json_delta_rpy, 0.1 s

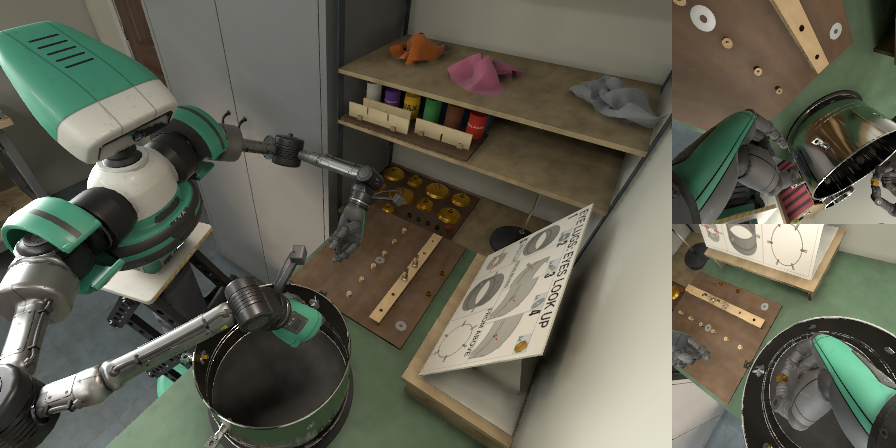R 453 -109 204, -38 64 -66, 84 -5 -54, 3, tips 18 34 106, 18 57 108, 6 45 63, -10 43 56, -22 42 51. L 459 102 150, -34 -94 -2, -13 3 99, 17, tips 15 -25 124, 15 -70 125, 7 -43 74, -10 -40 66, -21 -39 59. Base. Camera 652 -504 833, -22 70 -68, 95 30 0

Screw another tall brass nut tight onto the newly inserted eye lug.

{"right": {"position": {"x": -1.6, "y": 3.3, "z": -6.1}, "rotation": {"roll": 3.0, "pitch": 2.1, "yaw": -4.5}, "grip": 0.00}, "left": {"position": {"x": 3.7, "y": -12.8, "z": -8.9}, "rotation": {"roll": -0.9, "pitch": 2.2, "yaw": 1.9}, "grip": 0.18}}
